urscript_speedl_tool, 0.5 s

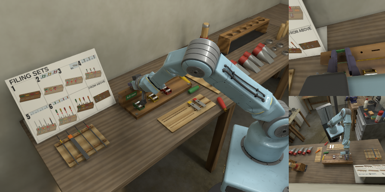R -74 697 947, -57 50 66, 76 1 65, 19. Camera 819, -1 63 77, 100 1 0

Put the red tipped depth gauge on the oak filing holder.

speedl(in_tool([0.000, -0.003, 0.000, 0.00, 0.00, 0.00]), a=5)
rq_move(135)
